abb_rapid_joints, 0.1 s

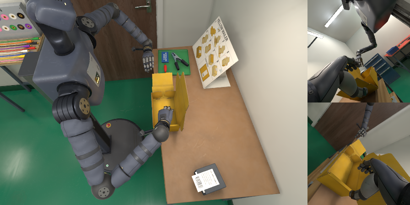R joints 13 50 -26 118 81 -58 -62, 438 -157 1002, 32 18 -93, 1 98 20, 71, tips 16 4 124, 21 90 126, 4 89 125, -13 90 121, -27 92 108. L joints 50 67 -98 85 3 75 36, 362 229 981, 3 -82 -58, 10 58 -81, 68, tips 15 -5 124, 21 -88 125, 4 -88 125, -12 -89 121, -27 -90 109. Torso joints 830. Base. Camera 360 -575 1901, 2 51 -86, 99 -10 -4
T_ROB_R: MoveAbsJ [13.3,50.0,-25.8,117.8,81.3,-58.1,-61.8], vmax, fine, tool0;
T_ROB_R: g_MoveTo 70.7;
T_ROB_R: Set_thumb [15.5,3.9,124.1];
T_ROB_R: Set_index [20.8,89.7,125.5];
T_ROB_R: Set_middle [3.8,89.5,125.1];
T_ROB_R: Set_ring [-12.6,89.8,121.5];
T_ROB_R: Set_little [-27.4,91.6,108.4];
T_ROB_L: MoveAbsJ [50.4,67.3,-98.3,84.9,2.7,75.1,36.5], vmax, fine, tool0;
T_ROB_L: g_MoveTo 67.9;
T_ROB_L: Set_thumb [14.8,-5.2,124.2];
T_ROB_L: Set_index [20.9,-88.1,125.2];
T_ROB_L: Set_middle [4.2,-88.2,125.3];
T_ROB_L: Set_ring [-12.4,-88.7,121.2];
T_ROB_L: Set_little [-27.4,-89.8,109.0];
Set_torso [829.8];
Set_base [0.0,0.0,0.0];

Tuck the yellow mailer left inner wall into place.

T_ROB_R: MoveAbsJ [16.3,43.7,-34.4,120.1,58.9,-58.6,-51.7], vmax, fine, tool0;
T_ROB_R: g_MoveTo 70.6;
T_ROB_R: Set_thumb [15.4,3.3,124.0];
T_ROB_R: Set_index [20.9,90.3,125.6];
T_ROB_R: Set_middle [3.7,89.9,124.9];
T_ROB_R: Set_ring [-12.6,89.6,121.5];
T_ROB_R: Set_little [-27.8,92.2,108.1];
T_ROB_L: MoveAbsJ [50.6,63.5,-97.6,73.5,2.6,83.5,38.4], vmax, fine, tool0;
T_ROB_L: g_MoveTo 68.2;
T_ROB_L: Set_thumb [14.8,-4.9,124.2];
T_ROB_L: Set_index [21.2,-87.5,125.8];
T_ROB_L: Set_middle [4.2,-87.5,125.3];
T_ROB_L: Set_ring [-12.4,-88.0,121.2];
T_ROB_L: Set_little [-27.5,-90.5,109.0];
